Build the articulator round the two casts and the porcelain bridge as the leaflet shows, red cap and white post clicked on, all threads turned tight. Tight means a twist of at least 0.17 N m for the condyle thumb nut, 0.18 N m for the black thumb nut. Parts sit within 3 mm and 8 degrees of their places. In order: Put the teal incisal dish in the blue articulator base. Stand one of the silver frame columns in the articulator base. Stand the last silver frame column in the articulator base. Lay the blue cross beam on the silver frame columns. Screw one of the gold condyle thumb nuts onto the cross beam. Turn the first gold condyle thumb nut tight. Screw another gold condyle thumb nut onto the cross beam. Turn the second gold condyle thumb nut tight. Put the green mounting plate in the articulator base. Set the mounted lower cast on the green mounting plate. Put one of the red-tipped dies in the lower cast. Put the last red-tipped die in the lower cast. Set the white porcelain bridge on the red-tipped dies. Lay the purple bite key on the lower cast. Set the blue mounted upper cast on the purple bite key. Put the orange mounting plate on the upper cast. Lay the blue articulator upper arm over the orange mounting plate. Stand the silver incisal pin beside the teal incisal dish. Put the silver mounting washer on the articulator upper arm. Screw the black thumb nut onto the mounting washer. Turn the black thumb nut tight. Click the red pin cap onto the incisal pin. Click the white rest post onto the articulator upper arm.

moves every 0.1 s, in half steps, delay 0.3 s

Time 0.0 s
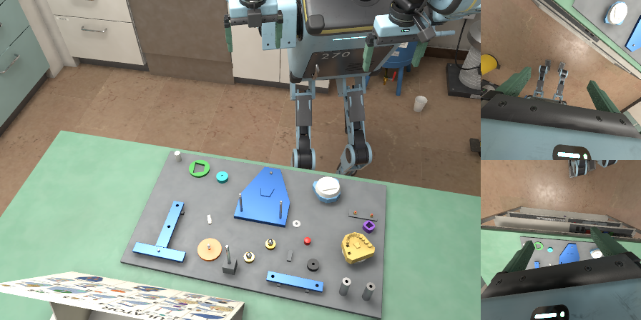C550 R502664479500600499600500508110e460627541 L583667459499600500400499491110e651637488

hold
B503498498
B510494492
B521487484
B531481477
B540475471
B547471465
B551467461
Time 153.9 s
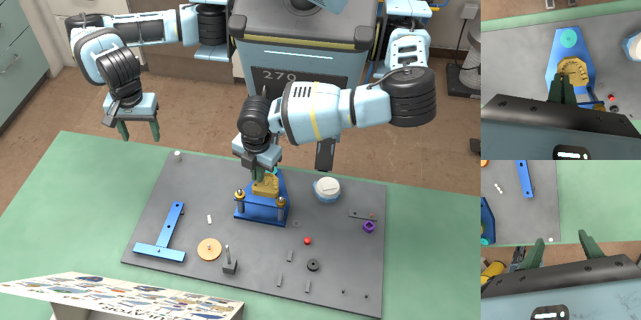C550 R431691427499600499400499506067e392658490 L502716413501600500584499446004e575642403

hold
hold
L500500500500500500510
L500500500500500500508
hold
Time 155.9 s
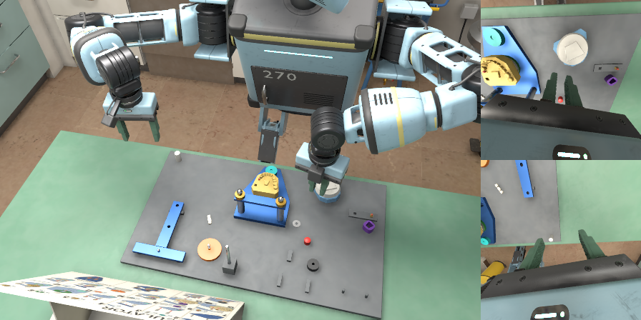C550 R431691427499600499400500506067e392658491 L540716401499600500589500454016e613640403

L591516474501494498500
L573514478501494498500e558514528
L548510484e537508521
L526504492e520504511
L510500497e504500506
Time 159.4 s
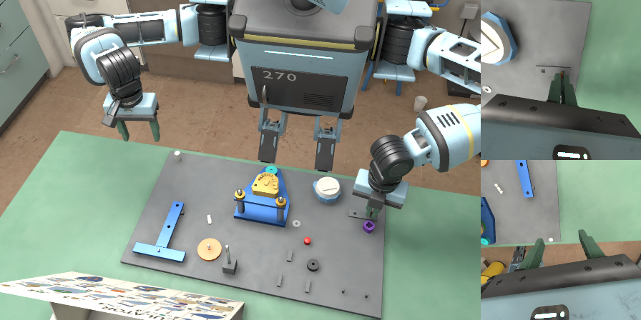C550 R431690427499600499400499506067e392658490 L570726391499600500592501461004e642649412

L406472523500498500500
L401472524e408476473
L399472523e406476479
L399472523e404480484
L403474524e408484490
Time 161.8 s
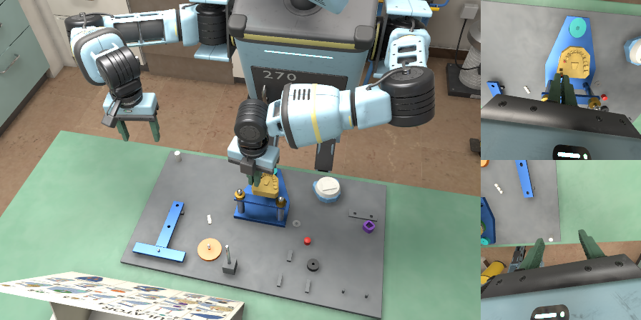C550 R431691427499600499400499506067e392658490 L499713408500600500593500462004e575642403

L500508500
L500508500
L500506500
L500506500
L500506500
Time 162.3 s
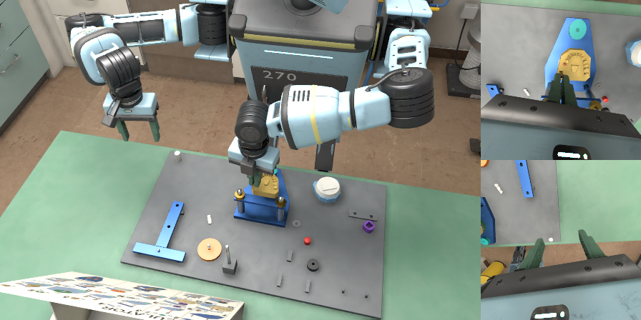C550 R431691427499600499400499506067e392658490 L500715409500600500592500462004e575642403

L500506500
L500506500
hold
L500502500
hold
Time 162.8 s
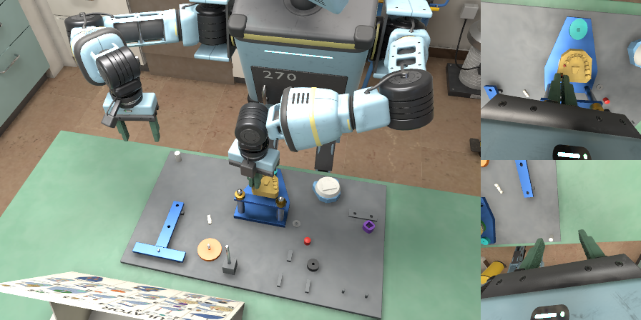C550 R431691427499600499400499506067e392658490 L499717409500600500592500462004e574643403

hold
L500500500500500500508
hold
hold
hold
R503502499500498500500
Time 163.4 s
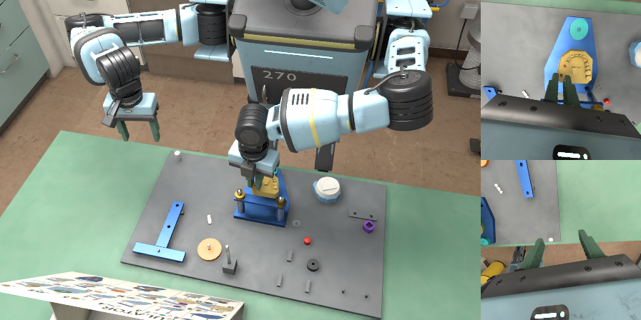C550 R431691427499600499400499506067e392658490 L499718409500600500592500462012e574644403

R510508491 L500496500
R521518482500496500460 L504490499
R537532466500494500460 L516482497e516480501
R551544454500492500460 L532478494
R563552445500490500473 L557474488
R569556441500488500500 L580470483
R569558441500488500500 L595470482
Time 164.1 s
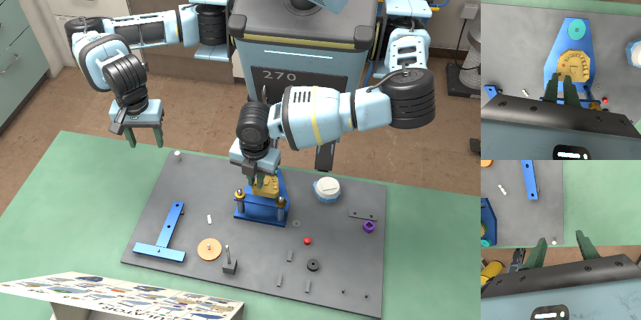C550 R436694423499600499400499503050e394659485 L501715409500600500592500462012e576642403

R569558441500490500500 L601472482
R569558441500490500500e546516427 L604472480
R569556441500488500500 L606472481
R564552443498488499500 L606472481e604488525
R557546452498490499500 L604470478
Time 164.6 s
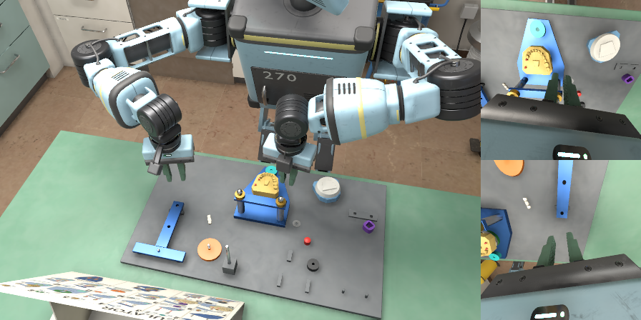C550 R453709407499600500400499493023e403664465 L522708404499600500592500462012e598637402

R541534465498494499500 L604470478
R524520479 L606472481501502498500
R510510491500498500500 L604472480
L602470480
R500500500 L595474482e574512548
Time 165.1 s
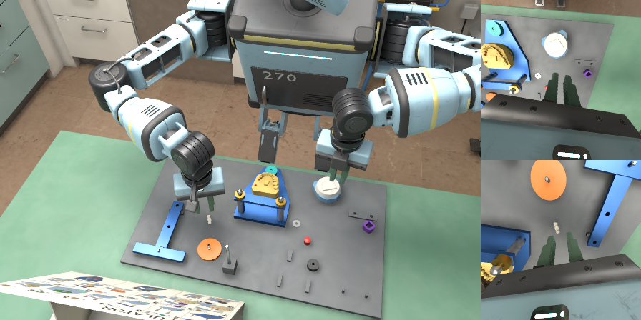C550 R469722393499600500401499484023e416669449 L551700398499600500592500462012e627635409

L586478483e563514545
L561484487e542508533
L537490491e523508518
L514494496e512504508
L503498499
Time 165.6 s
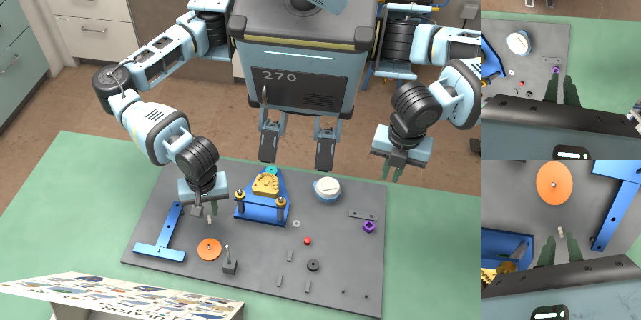C550 R470723392499600500401499483023e417670448 L577693394500600500592500461012e649640422

hold
hold
R500508500498502499500
R501518498498504499500
R501528498500504500500 L500500500
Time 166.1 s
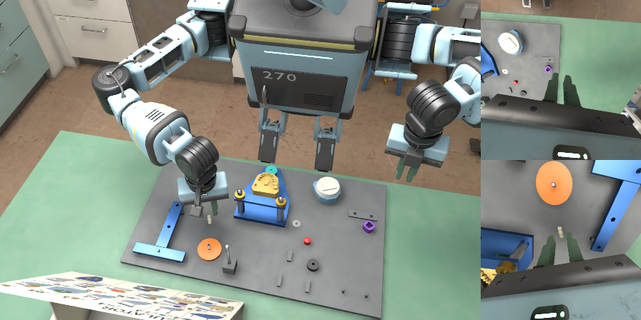C550 R470723392499600500401499483023e417670448 L582691392500600500592500461012e652640424

R501530498500504500500
R500524500
R500514500
hold
R500502500
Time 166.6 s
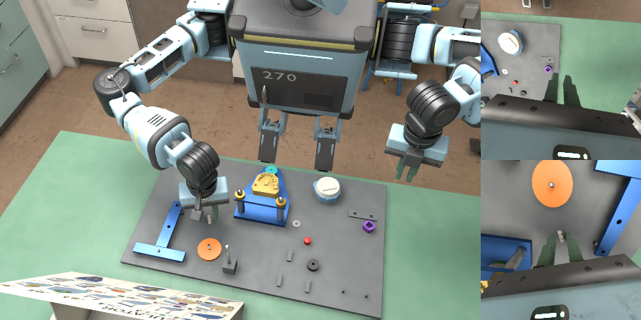C550 R470729392500600499401499486023e417672448 L582691392500600500592500461012e652640424

R500500500500500500497
hold
R500500500500500500497
hold
R500500500500500500497
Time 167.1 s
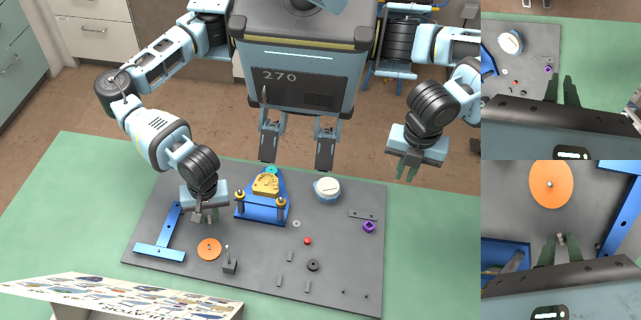C550 R470730392500600499401499487021e417673448 L582691392500600500592500461012e652640424

hold
R500500500500500500497
hold
R500500500500500500497
hold
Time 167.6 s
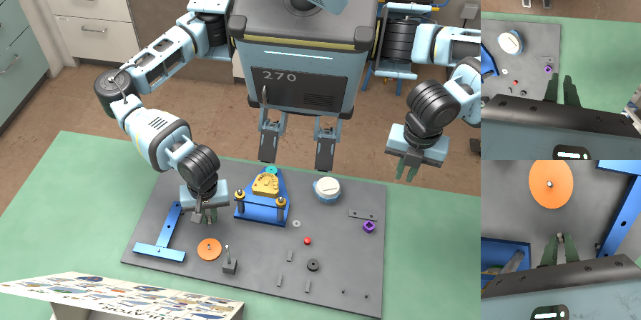C550 R470730392500600499401499487015e417673448 L582691392500600500592500461012e652640424

R500500500500500500497
hold
hold
hold
R500490500
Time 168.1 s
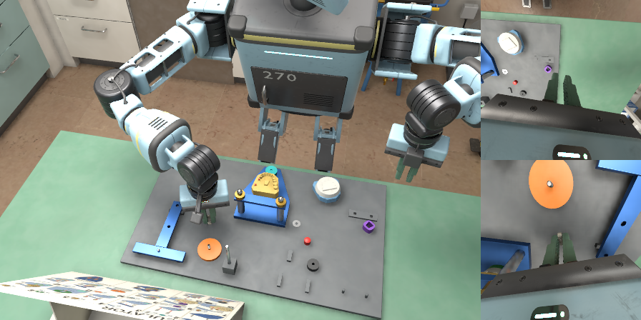C550 R470730392500600499401499487009e417673448 L582691392500600500592500461012e652640424

R500478500
R504460501500502500500
R509444505500506500500
R520428511500510500500
R528418516500516500500
R538418524500522500500
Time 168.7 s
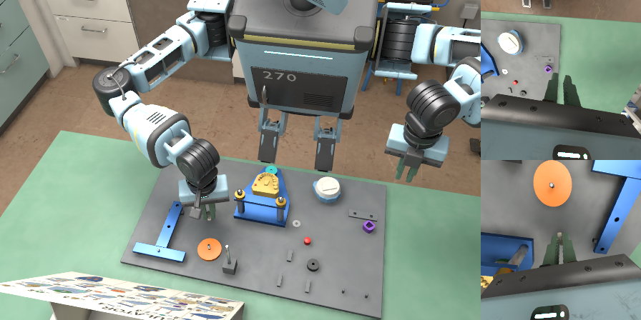C550 R471724392500600499401499488009e417671448 L582691392500600500592500461012e652640424

R549424531500528500500e517456487
R559442537502536501500
R568464542502542501500
R574496544502544501500
R572524543500542500500
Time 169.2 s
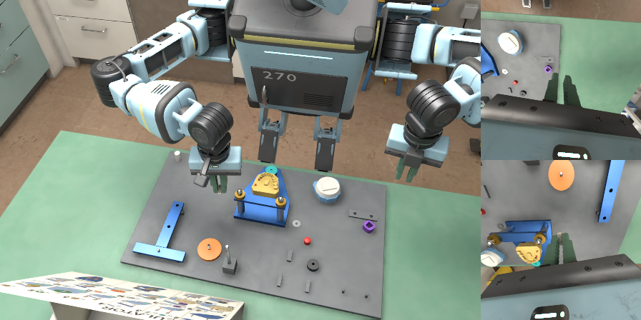C550 R481704398499600498400499508009e419661446 L582691392500600500592500461012e652640424

R561544538501536498500
R545550528501528498500
R529544520500518500500
R518528510500510500500
R507514504
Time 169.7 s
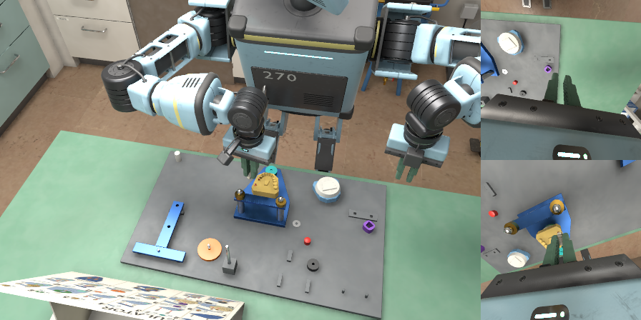C550 R498708409499600499410500543009e427660440 L582691392500600500592500461012e652640424

hold
hold
hold
hold
hold
hold
